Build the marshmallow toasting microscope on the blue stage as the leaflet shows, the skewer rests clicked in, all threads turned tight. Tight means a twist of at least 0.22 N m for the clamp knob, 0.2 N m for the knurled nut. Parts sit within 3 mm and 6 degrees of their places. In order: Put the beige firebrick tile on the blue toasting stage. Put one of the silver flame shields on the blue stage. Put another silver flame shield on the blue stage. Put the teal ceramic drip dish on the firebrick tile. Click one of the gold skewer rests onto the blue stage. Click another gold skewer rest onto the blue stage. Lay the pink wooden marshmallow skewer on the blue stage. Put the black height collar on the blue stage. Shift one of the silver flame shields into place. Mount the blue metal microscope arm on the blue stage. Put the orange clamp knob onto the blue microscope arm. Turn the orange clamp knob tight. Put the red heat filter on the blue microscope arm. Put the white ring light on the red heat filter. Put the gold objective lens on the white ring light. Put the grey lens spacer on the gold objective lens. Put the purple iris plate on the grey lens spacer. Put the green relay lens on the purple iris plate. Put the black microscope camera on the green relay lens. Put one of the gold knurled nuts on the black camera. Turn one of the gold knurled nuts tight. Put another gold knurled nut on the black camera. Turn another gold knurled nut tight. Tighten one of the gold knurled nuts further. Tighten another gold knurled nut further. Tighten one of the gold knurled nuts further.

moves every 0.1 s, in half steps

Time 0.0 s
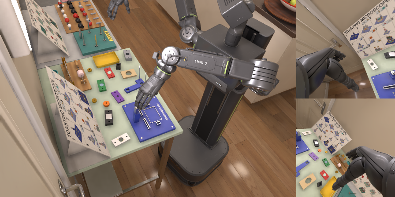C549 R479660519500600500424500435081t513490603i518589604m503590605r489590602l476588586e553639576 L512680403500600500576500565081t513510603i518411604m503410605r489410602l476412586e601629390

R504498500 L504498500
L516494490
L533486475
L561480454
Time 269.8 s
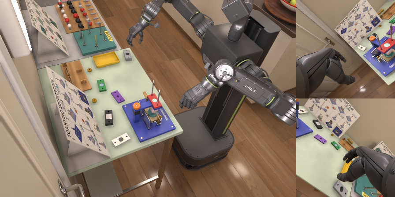C549 R499709527500600500410500456040t512512604i520566605m505566605r492534555l482533550e549673609 L555686400500600500593500536033t513492605i512430605m505463562r491466556l482467550e644668386

B495558489
B495562488
B495566488
B495570487
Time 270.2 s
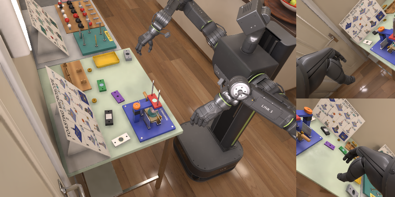C549 R513709508500600500409500459040t512512604i520566605m505566605r492534555l482533550e565673589 L564686379500600500595500533033t513492605i512430605m505463562r491466556l482467550e651668363

B495572487
B495573487
B495573487
B495573486
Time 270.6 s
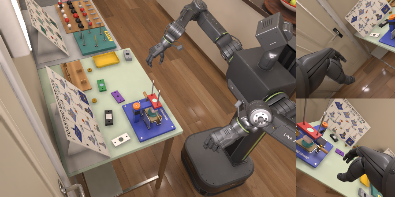C549 R527709485500600500407500463040t512512604i520566605m505566605r492534555l482533550e582673564 L573686354500600500596500529033t513492605i512430605m505463562r491466556l482467550e660668335

B495571486
B495568487
B495565488
B495561489
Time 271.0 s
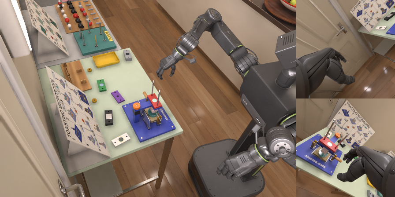C549 R539709464500600500406500467040t512512604i520566605m505566605r492534555l482533550e597673540 L580686331500600500597500525033t513492605i512430605m505463562r491466556l482467550e666668308

B496556490
B496550491
B497544492
B497537493
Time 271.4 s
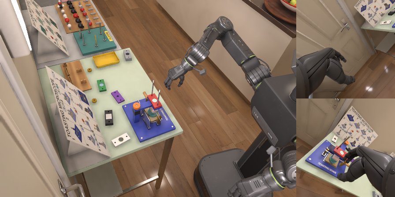C549 R547709448500600500405500469040t512512604i520566605m505566605r492534555l482533550e608673522 L585686314500600500597500523033t513492605i512430605m505463562r491466556l482468550e671668288

B498529495
B498521496
B499513497
B499506499
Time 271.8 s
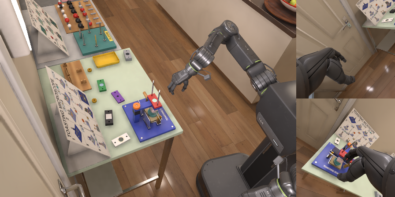C549 R550709442500600500405500470040t512512604i520566605m505566605r492534555l482533550e613673514 L587686307500600500598500522033t513492605i512430605m505463562r491466556l482467550e672668279

hold
hold
hold
hold
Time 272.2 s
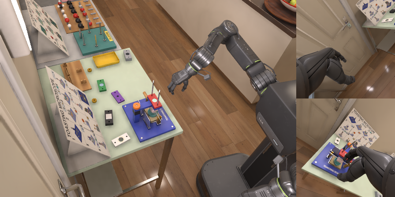C549 R550709442500600500405500470040t512512604i520566605m505566605r492534555l482533550e613673513 L587686308500600500598500522033t513492605i512430605m505463562r491466556l482467550e673668279

hold
Ri500501501
Rt500495501i498507502m500491496
Rt500487501i496515501m499478483
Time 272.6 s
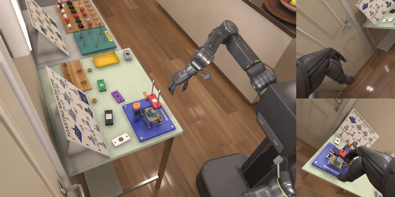C549 R550709442500600500405500470043t512510605i519571607m505560603r492534555l482533550e613673513 L587686308500600500598500522033t513492605i512430605m505463562r491466556l482467550e673668279

Rt501481499i495519498m500473467
Rt501483498i495515497m501483468
Rm501493478
Rt500495499m500499490
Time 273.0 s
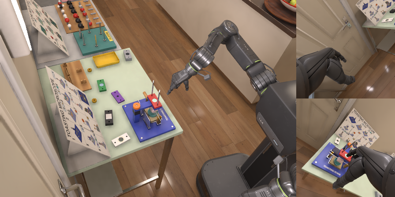C549 R550709442500600500405500470059t513490604i513588604m505537567r492534555l482533550e613673513 L587686308500600500598500522033t513492605i512430605m505463562r491466556l482467550e673668279

Rm500499494
hold
hold
R503470501t500505501i499490501
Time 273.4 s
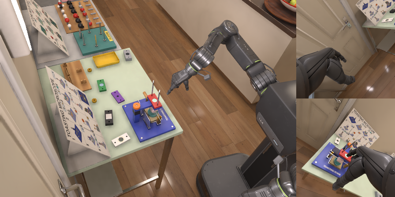C549 R550709442500600500405500470060t513490603i513588604m505536563r492534555l482533550e613673513 L587686308500600500598500522033t513492605i512430605m505463562r491466556l482467550e673668279

R503440501t500510501i499484501
R503408501t500512501i500486501
R502396495500502500500t500512500i500494500
R492420468495514498500t500505500i501494500e487442462
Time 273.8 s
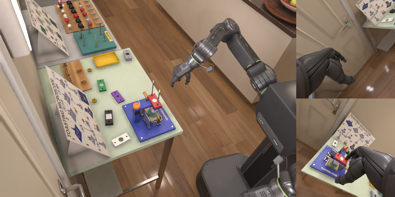C549 R550696442500600500404500471038t513504605i513573605m505536562r492534555l482533550e613669512 L587686308500600500598500522033t513492605i512430605m505463562r491466556l482467550e673668279

R480456436489526497500t501519499i502479497m500500498r500500498l500500498
R471494409485538497500t500502500i500500501m500501500r500500501l501500500
R466520396481544498500i499506501r500500501
R464532392479546499500m500500501r500500501l500500501
